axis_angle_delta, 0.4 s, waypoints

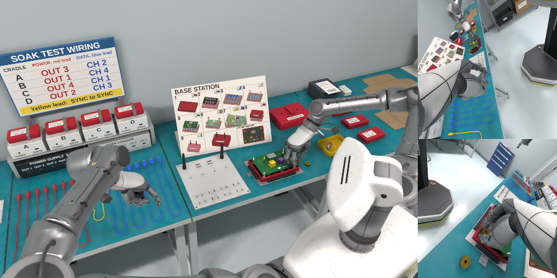R 523 -358 53, -2 -1 -100, 4 100 -1, 14, tips 16 34 134, 26 62 135, 7 65 135, -11 46 61. L 511 321 231, 0 14 -99, -6 99 14, 0, tips 27 -85 102, 31 -119 131, 6 -44 70, -11 -41 63. Base. Camera -112 455 998, 65 -40 -65, -54 -84 -1

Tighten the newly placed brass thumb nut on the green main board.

right position: 0.1 -0.2 0.0; rotation: 0.00 -0.03 -1.00 36.2; gripper: 0.0; thumb: 0.1 1.2 -0.3; index: -0.2 -0.8 -0.2; middle: 0.0 -0.8 -0.3; ring: 0.0 0.1 -0.1
left position: 0.0 0.0 0.0; rotation: 0.99 -0.16 -0.05 0.1; thumb: 0.0 0.0 0.0; index: 0.0 0.0 0.0; middle: 0.1 0.0 -0.1; ring: 0.0 0.1 0.1
base: 0.0 0.0 0.0
